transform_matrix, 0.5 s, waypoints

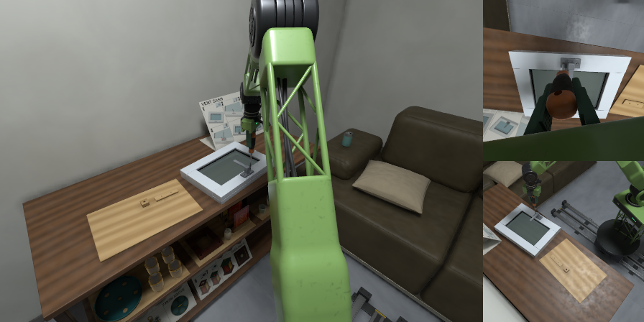R 851 -272 198, 0 0 -100, -64 77 0, 31. Camera 20 158 738, 75 -35 -56, -42 -91 0
matrix: -0.765 -0.644 -0.002 0.851 -0.644 0.765 0.000 -0.272 0.001 0.001 -1.000 0.198; gripper: 0.031

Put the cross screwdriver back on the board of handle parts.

matrix: -0.897 -0.441 -0.001 0.851 -0.441 0.897 0.000 -0.272 0.001 0.001 -1.000 0.196; gripper: 0.001
